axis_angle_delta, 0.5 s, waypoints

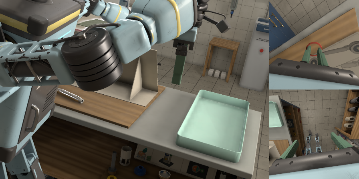R 483 -129 446, 0 0 -100, 0 -100 0, 110. L 210 791 104, 1 0 -100, 57 -82 0, 22. Base. Camera 495 -988 754, -12 91 -40, 97 19 13

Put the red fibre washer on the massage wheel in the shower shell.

right position: -0.1 0.0 0.0; rotation: -0.05 -1.00 -0.02 0.1
left position: -0.1 0.0 0.0; rotation: 0.38 -0.92 -0.07 0.1; gripper: 2.5
base: -13.6 1.2 7.6
